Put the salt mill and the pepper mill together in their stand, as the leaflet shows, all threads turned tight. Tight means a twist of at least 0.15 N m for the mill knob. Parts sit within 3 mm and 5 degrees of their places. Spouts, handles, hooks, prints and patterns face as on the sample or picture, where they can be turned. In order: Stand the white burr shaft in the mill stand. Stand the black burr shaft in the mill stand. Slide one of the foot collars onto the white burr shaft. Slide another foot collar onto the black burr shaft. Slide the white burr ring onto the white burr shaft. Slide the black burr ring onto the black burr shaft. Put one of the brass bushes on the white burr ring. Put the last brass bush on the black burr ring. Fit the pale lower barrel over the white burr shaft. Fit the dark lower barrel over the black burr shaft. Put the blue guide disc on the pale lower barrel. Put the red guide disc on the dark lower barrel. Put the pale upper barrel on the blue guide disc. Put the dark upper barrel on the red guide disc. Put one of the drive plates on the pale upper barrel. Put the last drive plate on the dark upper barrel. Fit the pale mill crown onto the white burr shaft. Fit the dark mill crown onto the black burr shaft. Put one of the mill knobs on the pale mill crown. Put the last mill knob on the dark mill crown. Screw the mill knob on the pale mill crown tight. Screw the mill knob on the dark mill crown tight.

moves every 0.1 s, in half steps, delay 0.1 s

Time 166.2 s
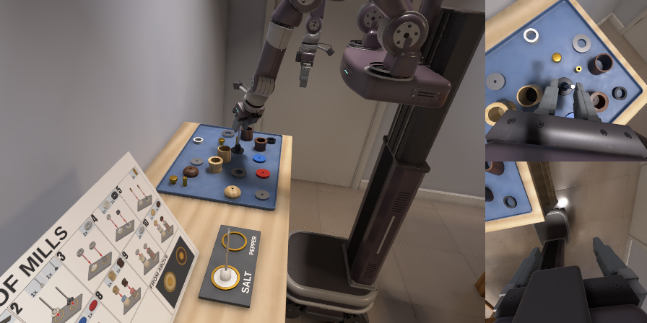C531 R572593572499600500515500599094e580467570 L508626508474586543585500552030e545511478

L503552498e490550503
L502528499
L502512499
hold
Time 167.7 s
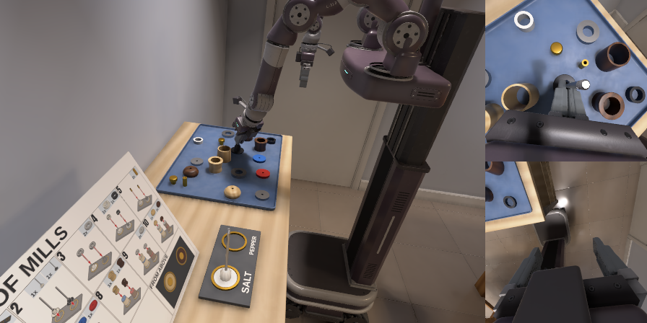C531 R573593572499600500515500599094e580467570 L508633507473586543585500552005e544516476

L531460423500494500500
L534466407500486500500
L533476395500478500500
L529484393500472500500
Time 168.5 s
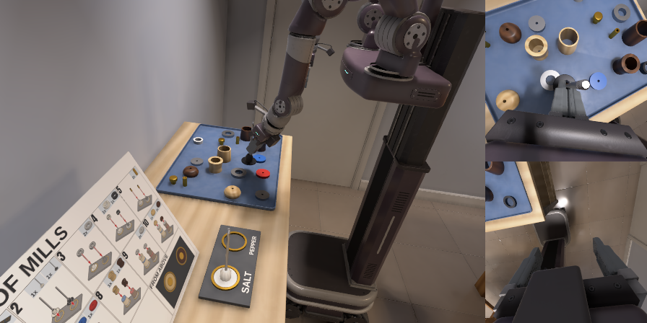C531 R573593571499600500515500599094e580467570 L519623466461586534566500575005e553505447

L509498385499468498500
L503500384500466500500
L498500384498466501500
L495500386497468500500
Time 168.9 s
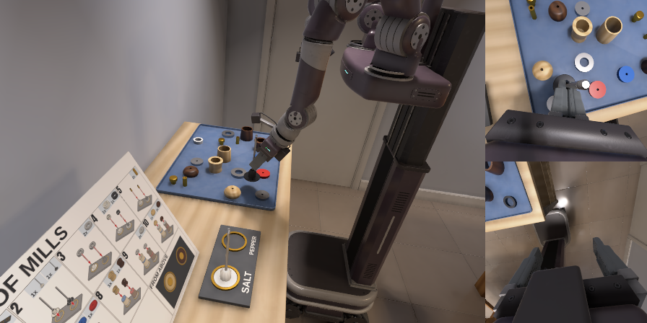C531 R573593571499600500515500599094e580467570 L520623444456586526549499587005e557506435

L491502384497466500500
L486504384500466500500
L480504386500468500500
L476504384497470500500
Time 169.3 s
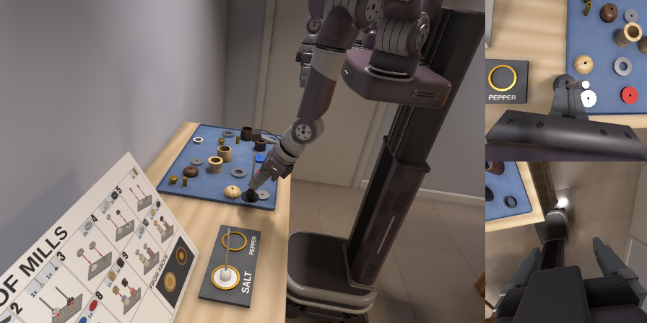C531 R573593571499600500515500599094e580467570 L518624420451586514527499596005e561508423

L474504388497472500500
L471504398498480501500
L473504411498490501500
L480502438
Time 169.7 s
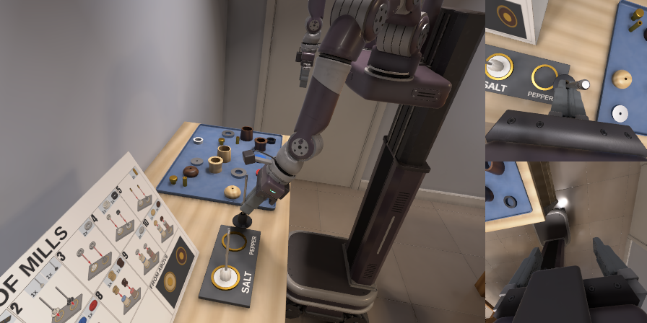C531 R573593571499600500515500599094e580467570 L511626394450586505508499600005e560514411

L486500460498498501500
L493498480
L499496496
hold
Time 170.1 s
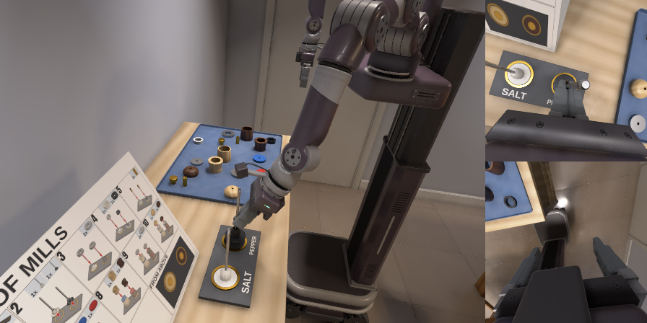C531 R573593571499600500515500599094e580467570 L508627387449586504507500600005e560516408

hold
hold
hold
L502496503
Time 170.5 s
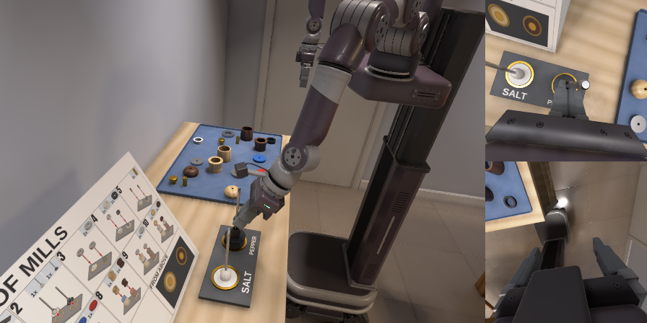C531 R573593571499600500515500599094e580467570 L508627387449586504507500600005e560516408

hold
L501496504
hold
hold
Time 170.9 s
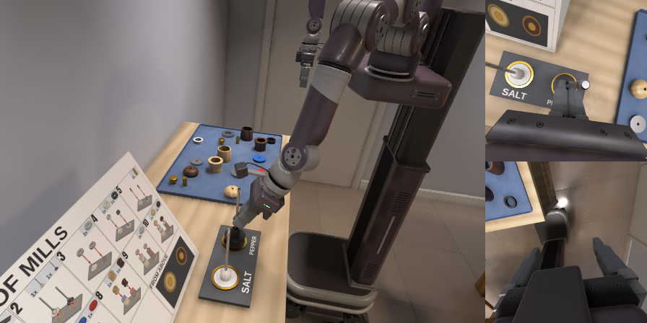C531 R573593571499600500515500599094e580467570 L508627387449586504507500600005e560516409

hold
L503512500
L504524502
L503524500
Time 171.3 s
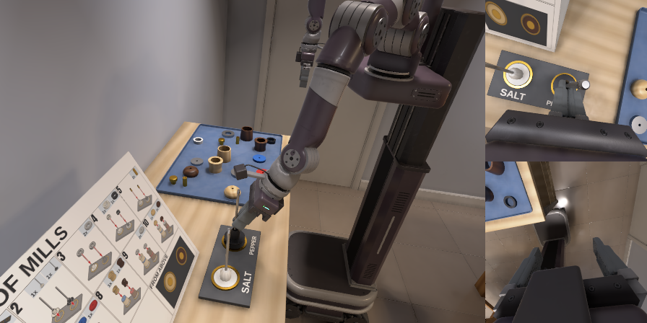C531 R573593571499600500515500599094e580467570 L508630387449586504507499600005e560519408

L503516500
L503506500
hold
hold
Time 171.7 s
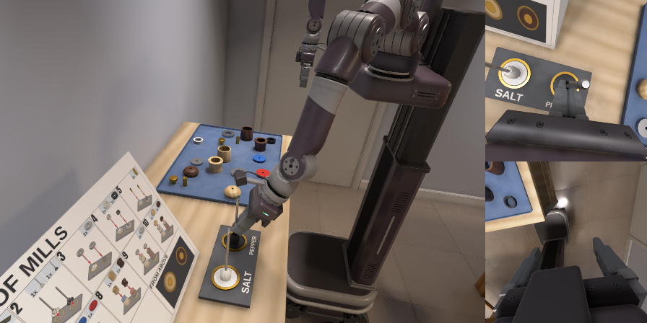C531 R573593571499600500515500599094e580467570 L508632387449586504507500600005e560521408

hold
L502500503500500500519
hold
hold
L502496499
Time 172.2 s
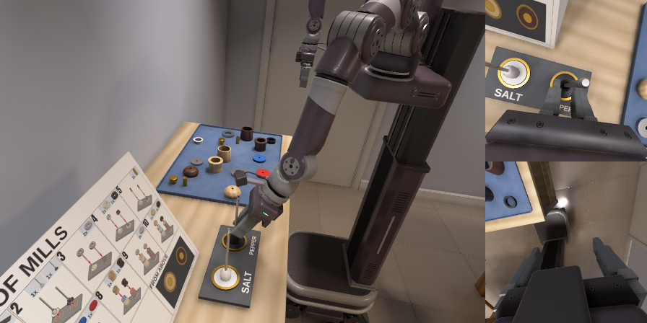C531 R573593571499600500515500599094e580467570 L508633387449586504507500600024e560521408

L510492500
L526488501
L549480507
L573472516
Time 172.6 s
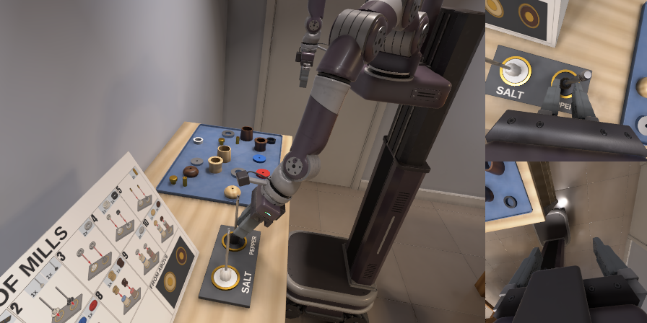C531 R572593571499600500515500599094e580467570 L510632387449586504507500600024e561520408

L580468536500504500500
L565472564500508500500
L540480590502516499500
L511490608502522499500e486478539
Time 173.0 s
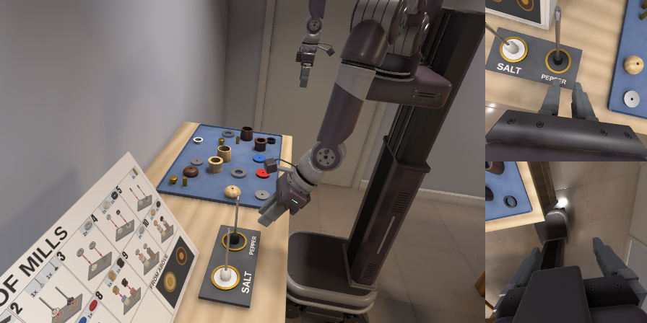C531 R573593571499600500515500599094e580467570 L526625396449586505511500599024e569509412

L488498614500526500500e469490547
L478504614500528500500
L473506610502528499540
L469508611502528499540
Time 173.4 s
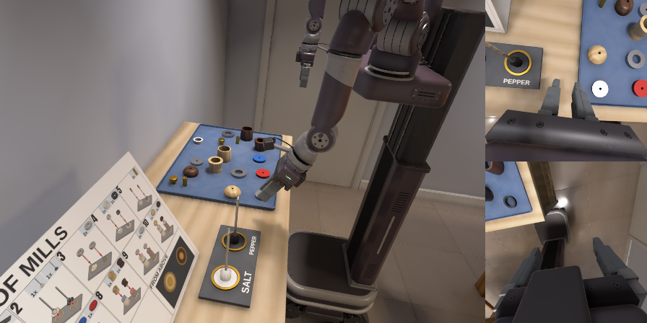C531 R573593571499600500515500599094e580467570 L524626420452586514529501596025e562508423

L469508611501528502529
L466508608501528502500
L466508608501528502500
L466508608501528502500
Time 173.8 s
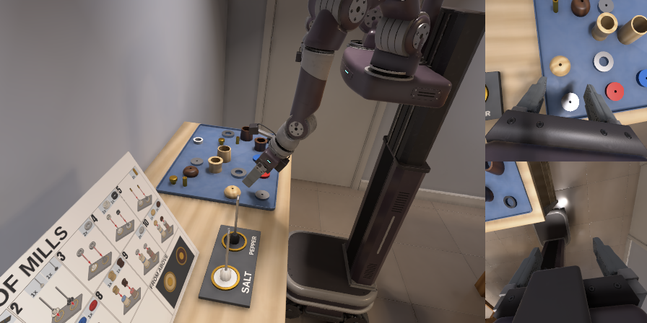C531 R573593571499600500515500599094e580467570 L516628443456586524548500588068e553510437

L467508602501522502500
L471508594500514500500
L477506575500508500500
L484502550
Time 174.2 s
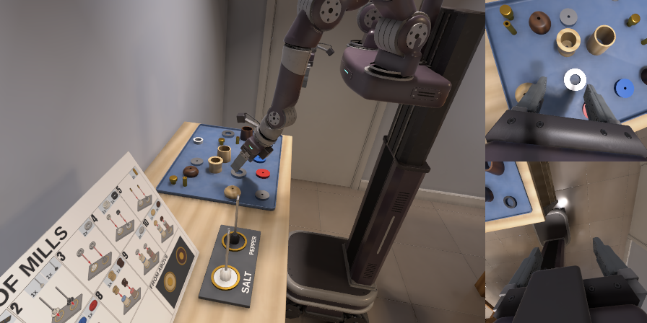C531 R572593571499600500515500599094e580467570 L510630462459587529559501581068e549512448

L493500527
hold
hold
hold
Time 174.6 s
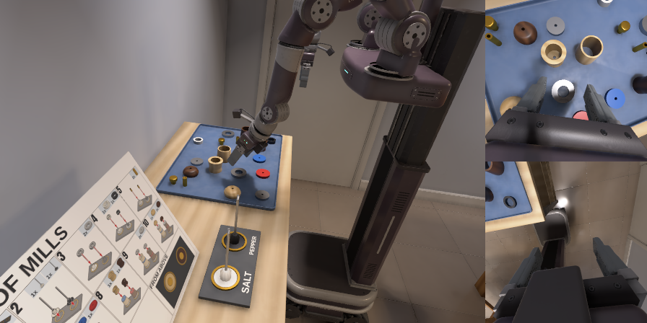C531 R573593572499600500515500599094e580467570 L507630469459586530560500580068e547513454

hold
L501508502
L501520502
L503536500
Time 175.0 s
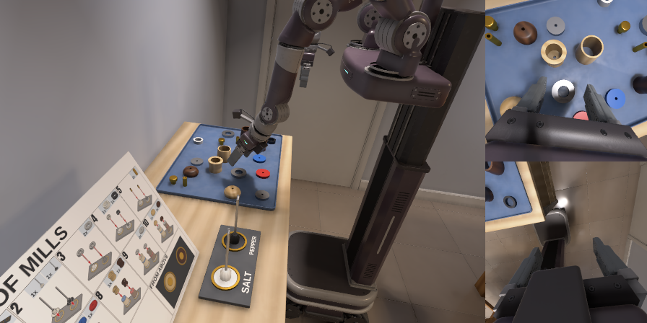C531 R573593572499600500515500599094e580467570 L507632469459586530560500580068e547515454

L502546499
L502542499
L502530499
L503518500
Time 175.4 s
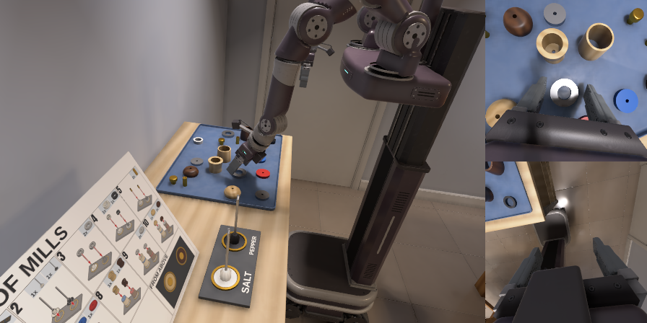C531 R573593571499600500515500599094e580467570 L507640469460586530560500580068e546523453

L503508500
hold
L500500500
L500500500500500500460
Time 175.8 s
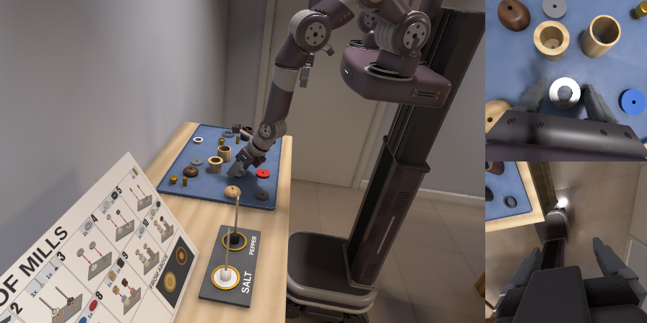C531 R573593571499600500515500599094e580467570 L508643469459586530560500580068e546526453

L503498500500500500460
L503498500500500500460
L503498500501500502490
L503498500501500502490
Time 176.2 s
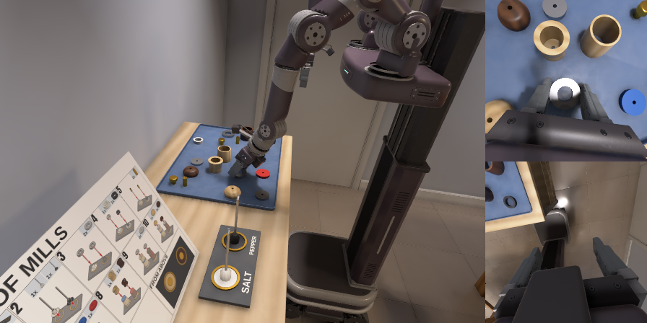C531 R573593571499600500515500599094e580467570 L507643469460586530560500580052e546526453

L502498499500500500490
hold
hold
hold
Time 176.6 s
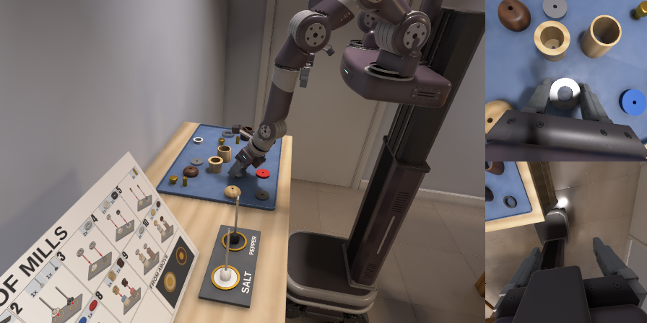C531 R573593571499600500515500599094e580467570 L507643469459586530560500580052e546526453

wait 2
L504484492
L505468479
L509450454500498500500
L516438432500496500500
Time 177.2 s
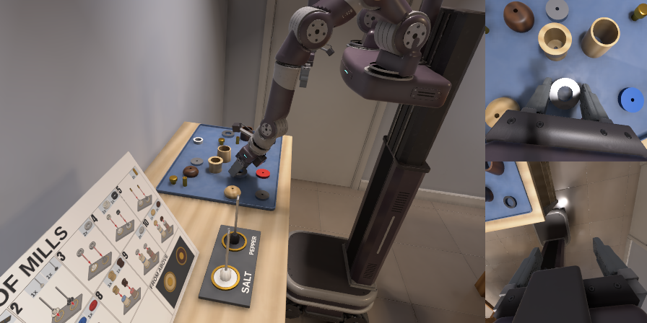C531 R573593572499600500515500599094e580467570 L508640467459586530560500580052e547523452

L518434416500488500500
L518438408502480499500
L516440402502476499500
L515442404499474498500
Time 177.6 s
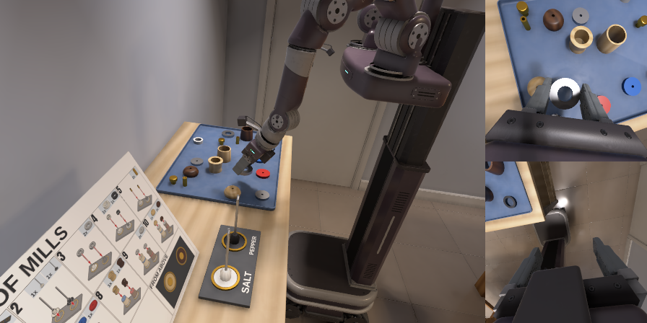C531 R573593571499600500515500599094e580467570 L511627450456586527553500585052e552510440

L513444402499472498500
L514446399499470498500
L513448397499470498500
L512450396500470500500
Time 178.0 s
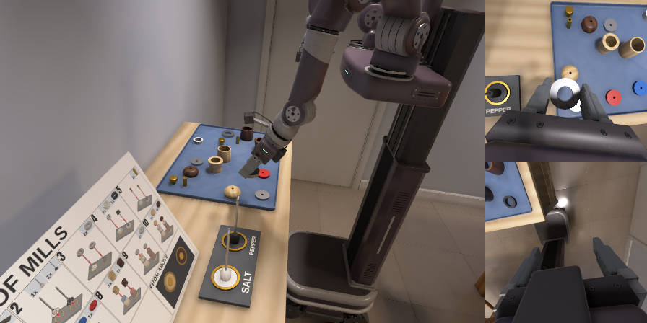C531 R573593571499600500515500599094e580467570 L514614426452586517532500595052e560497427

L510454394500472500500
L506454392499472498500
L502458393499470498500
L500460390498470501500
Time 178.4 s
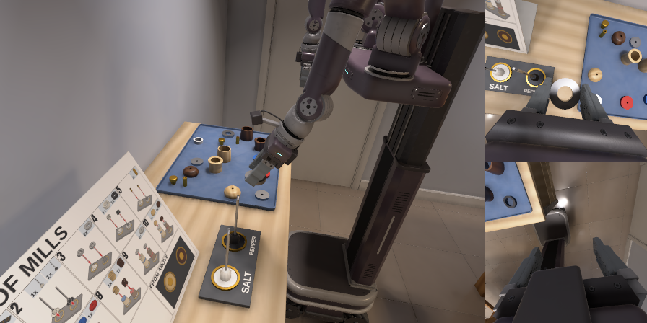C531 R573593571499600500515500599094e580467570 L515605406450586508514499599052e564491420

L495464390498470501500
L490468389499472498500
L478478390499474498500
L467490396498476501500
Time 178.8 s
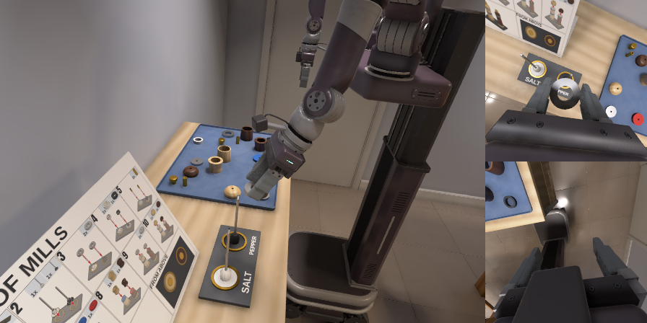C531 R573593571499600500515500599094e580467570 L514598382450587498493499600052e567489411

L453504411497482502500
L447514432
L455516458
L472512481498498501500
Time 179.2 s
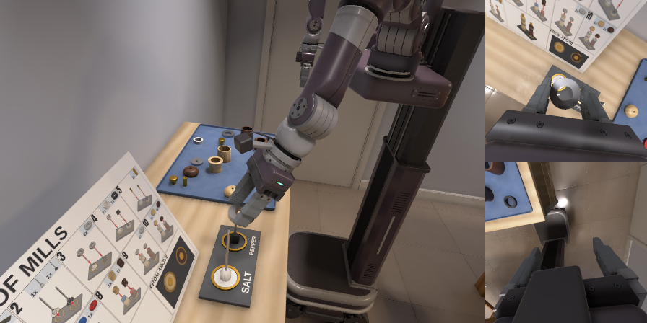C531 R573593571499600500515500599094e580467570 L504599361451587491481499598052e563501404

L487506495
hold
L500496503
hold
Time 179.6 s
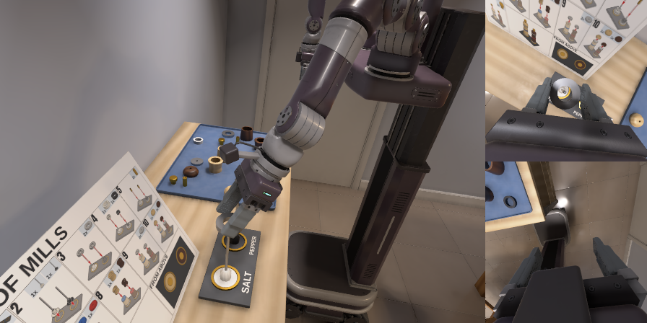C531 R573593571499600500515500599094e580467570 L501601360451586490480499598052e562503404

hold
L501512502
L502530503
L504556502
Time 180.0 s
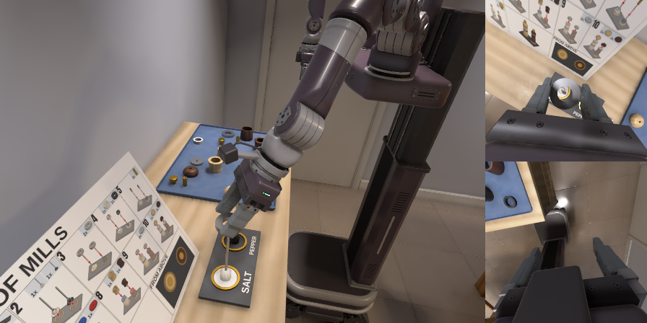C531 R573593571499600500515500599094e580467570 L501603360451586490480499598052e561506404

L504578502
L502592503
L501594502
L503590500
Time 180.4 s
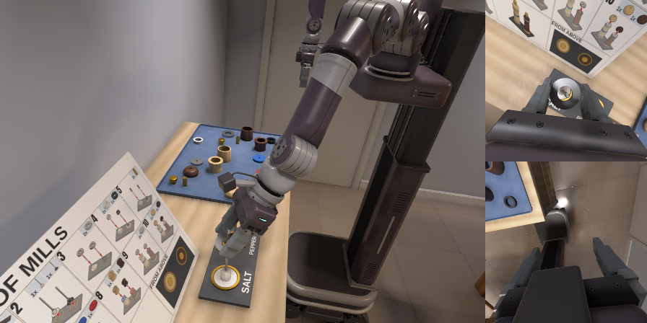C531 R573593571499600500515500599094e580467570 L501618360451587491480499598052e560518402

L504580502
L504562502
L501540502
L501524502
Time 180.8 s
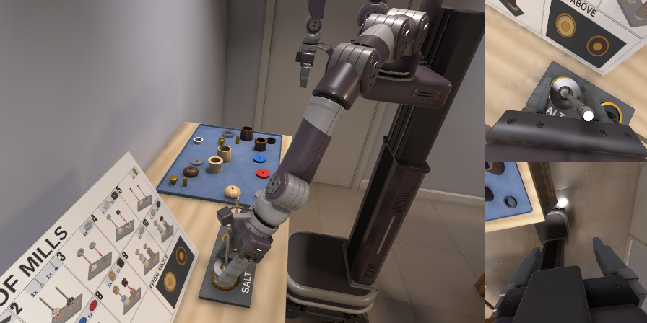C531 R573593571499600500515500599094e580467570 L501637360451587491480499598052e561539403

L501512502
L504504502
hold
hold
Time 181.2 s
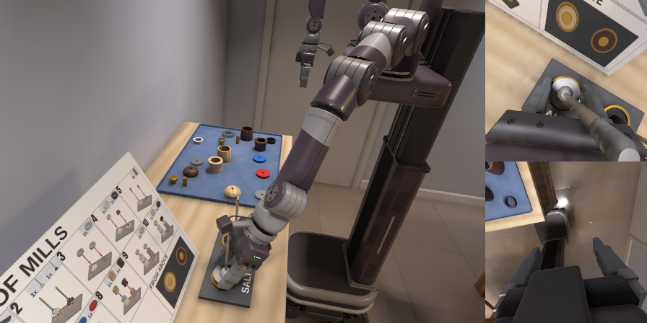C531 R573593571499600500515500599094e580467570 L501640360451586490480499598052e561541403

hold
L501498502500502500511
hold
L501498502500500500500
hold
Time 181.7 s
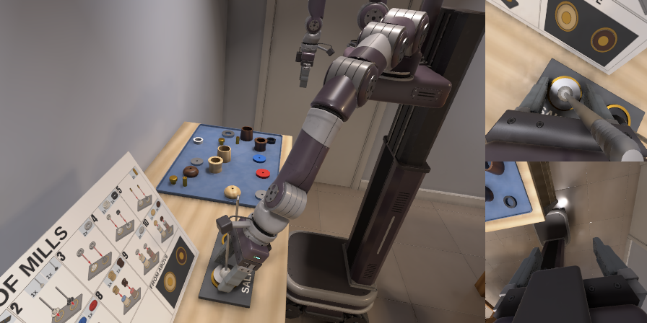C531 R573593571499600500515500599094e580467570 L501640360451586491481499598063e561541403

L511492505
L525484507
L543468516
L564452531
